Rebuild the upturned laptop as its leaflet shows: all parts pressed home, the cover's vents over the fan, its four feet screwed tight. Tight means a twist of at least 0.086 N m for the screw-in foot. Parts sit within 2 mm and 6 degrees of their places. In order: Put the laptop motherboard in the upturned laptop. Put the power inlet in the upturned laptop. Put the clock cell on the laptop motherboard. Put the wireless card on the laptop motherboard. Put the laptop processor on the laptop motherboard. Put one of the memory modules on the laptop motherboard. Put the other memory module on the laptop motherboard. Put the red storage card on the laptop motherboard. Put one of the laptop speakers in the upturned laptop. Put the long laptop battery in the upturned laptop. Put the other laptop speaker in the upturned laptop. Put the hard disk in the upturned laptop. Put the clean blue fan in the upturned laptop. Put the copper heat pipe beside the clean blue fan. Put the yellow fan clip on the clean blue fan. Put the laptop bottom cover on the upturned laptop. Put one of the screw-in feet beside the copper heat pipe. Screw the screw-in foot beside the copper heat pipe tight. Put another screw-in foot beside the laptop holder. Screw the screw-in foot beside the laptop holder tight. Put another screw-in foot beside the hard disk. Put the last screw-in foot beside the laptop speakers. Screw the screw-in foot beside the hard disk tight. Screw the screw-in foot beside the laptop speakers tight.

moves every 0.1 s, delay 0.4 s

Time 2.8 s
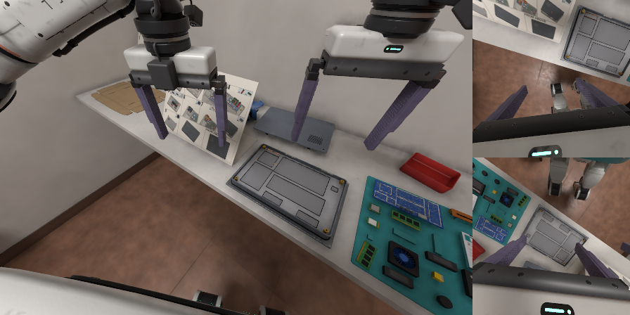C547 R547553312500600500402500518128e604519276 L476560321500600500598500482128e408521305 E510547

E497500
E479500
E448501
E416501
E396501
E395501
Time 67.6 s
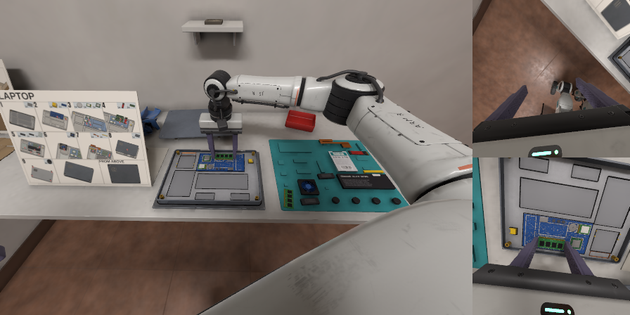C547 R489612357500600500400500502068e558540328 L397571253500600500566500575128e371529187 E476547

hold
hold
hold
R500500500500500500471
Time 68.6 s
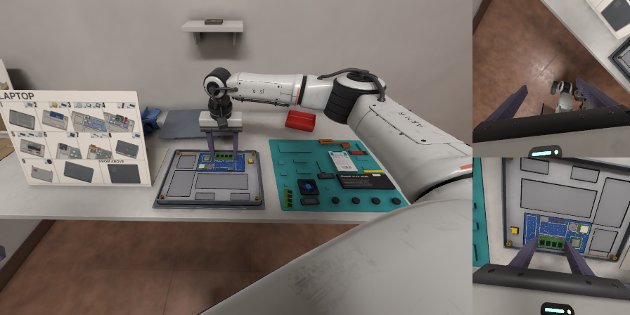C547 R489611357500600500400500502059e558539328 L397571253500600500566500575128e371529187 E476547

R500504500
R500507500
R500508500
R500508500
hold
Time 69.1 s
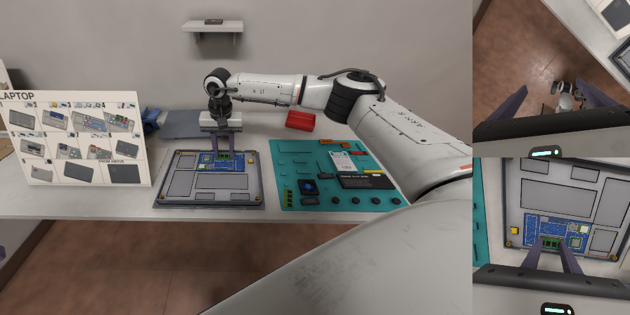C547 R489611357500600500400500502043e558539328 L397571253500600500566500575128e371529187 E476547

R500508500
hold
hold
R500497500
R500487500
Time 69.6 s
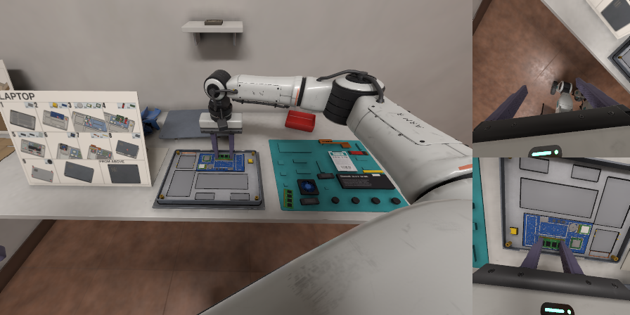C547 R489612357500600500400500502043e558540329 L397571253500600500566500575128e371529187 E476547

R499486500
R500493500
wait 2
R508493493500505500503
R517487486500514500500
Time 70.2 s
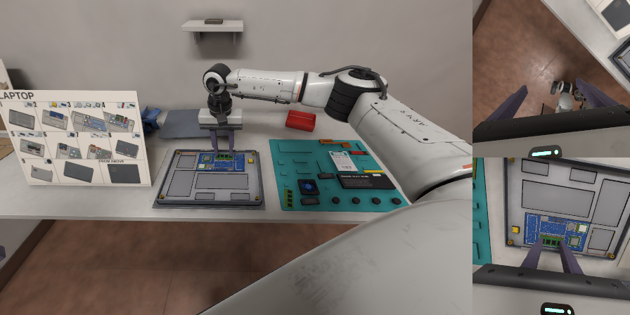C547 R489608357500600500400500502043e558538328 L397571253500600500566500575128e371529187 E476547

R523489483500528500500
R525496482500541500495
R526499480499548500500e530497496
R527500479499551500500e530496494
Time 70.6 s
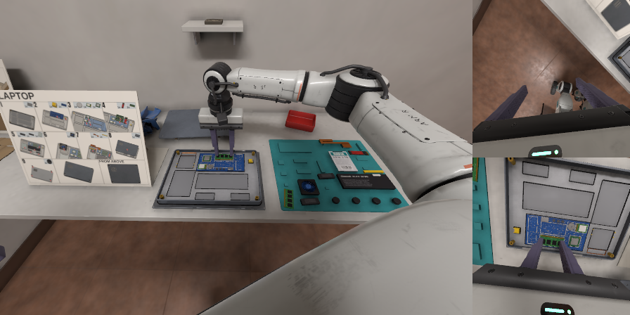C547 R490607355500600500400500505043e560538328 L397571253500600500566500575128e372529187 E476547

R528500479499551500504
R528500479499551500514
R527500479499551500500
R527500479499550500500
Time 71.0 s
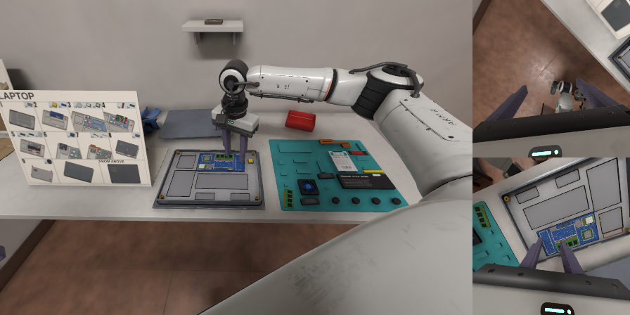C547 R501604348500600501418500557046e573536327 L397571253500600500566500575128e371529187 E476547

R527500479499550500500
R527500479499551499503
R527500479499551499486e526498486
R527501479499551500500e527497483
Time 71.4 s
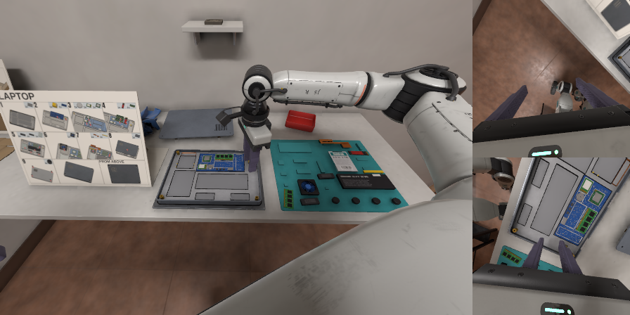C547 R513604338499600501481499598040e587536322 L397572253500600500566500575128e371529187 E476547

R527501479500551500500
R527501479499551500500
R526504480499550500500
R525509481499548499500
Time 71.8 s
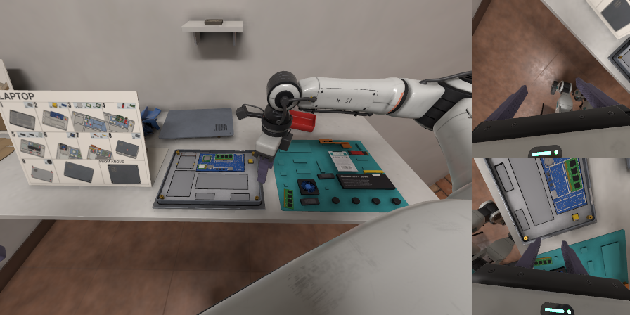C547 R525604329500600500554500584054e599536316 L397572253500600500566500575128e371529187 E476547

R518516486499538499500
R511519492500526499500
R505513496500514499500
hold
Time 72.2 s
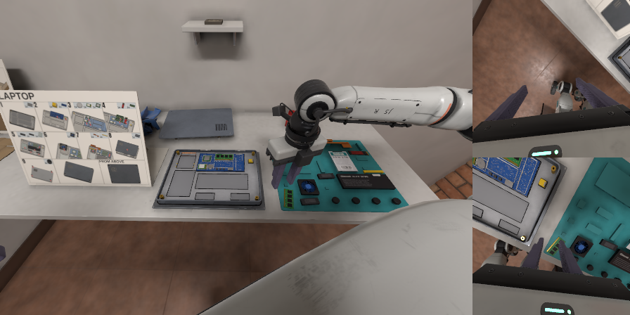C547 R537605320499600500597501522040e611536307 L397571253500600500566500575128e371529187 E476547

hold
hold
hold
hold
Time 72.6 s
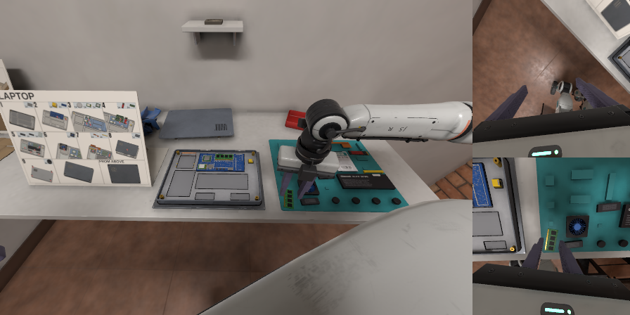C547 R542611316500600500598500480040e616538302 L397571253500600500566500575128e371529187 E476547

hold
R500508500
R500515500
R500514500
R500509500
R500504500
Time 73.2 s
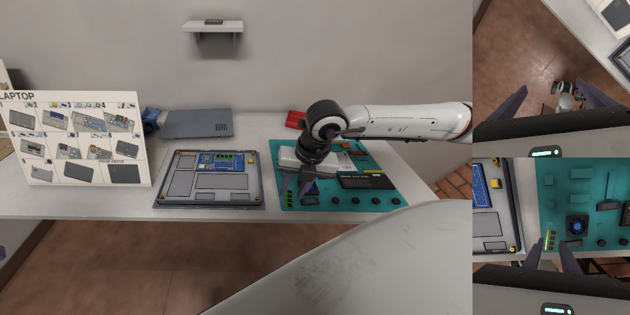C547 R542611316500600500598500480040e616538302 L397571253500600500566500575128e371529187 E476547

hold
hold
R500500500500500500487
hold
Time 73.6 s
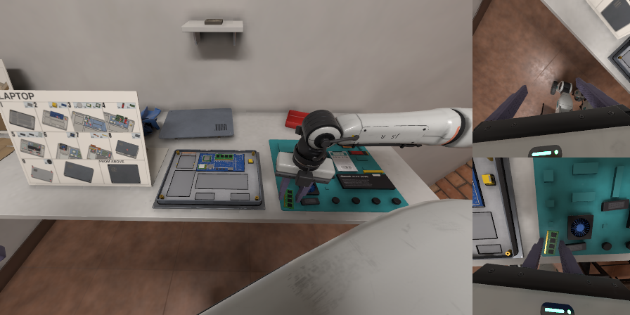C547 R542617316501600500598500480040e615539302 L397571253500600500566500575128e371529187 E476547

hold
hold
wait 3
R500500500500500500497
hold
